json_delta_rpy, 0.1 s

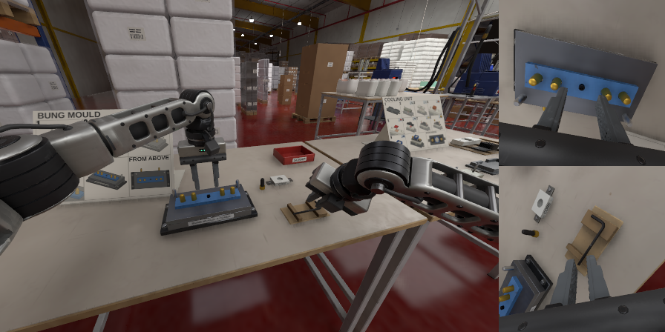R 484 -206 937, 63 8 -77, -43 -79 -43, 15. L 567 72 951, 0 0 -100, -18 98 0, 40. Base. Head -5 27. Camera 131 -8 1219, 89 -8 -45, -9 -100 0

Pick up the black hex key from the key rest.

{"right": {"position": {"x": 2.6, "y": 0.6, "z": -4.7}, "rotation": {"roll": 3.9, "pitch": 2.2, "yaw": -5.3}, "grip": 0.11}}
